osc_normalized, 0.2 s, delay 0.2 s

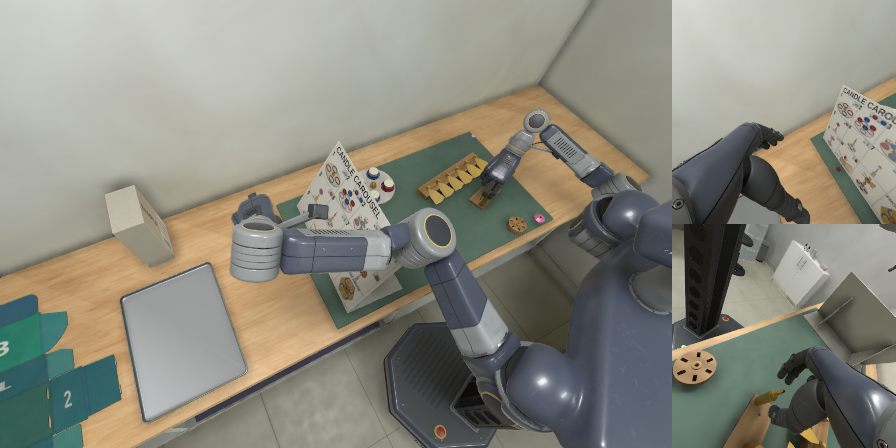R 334 -386 113, -1 0 -100, -3 100 0, 39, tips 15 20 124, 23 74 126, 6 73 126, -10 41 66, -21 39 60. L 601 289 388, 2 -23 -97, -93 35 -10, 96, tips 15 12 123, 21 -106 124, 4 -106 125, -13 -107 122, -28 -104 102. Base. Camera 297 474 981, 32 -40 -86, -74 -67 4

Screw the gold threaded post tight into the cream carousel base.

[0.000, 0.002, -0.048, 0.000, 0.000, 0.000, 0.47, 0.004, 0.023, -0.003, 0.000, -0.009, -0.003, 0.000, -0.012, -0.006, 0.000, 0.000, 0.000, -0.001, 0.000, -0.006, 0.000, 0.000, 0.000, 0.000, 0.000, 0.000, -1.00, 0.000, 0.000, 0.000, 0.000, 0.000, 0.000, 0.000, 0.000, 0.000, 0.000, 0.000, 0.000, 0.000, 0.000, 0.000, 0.000, 0.000, 0.000]
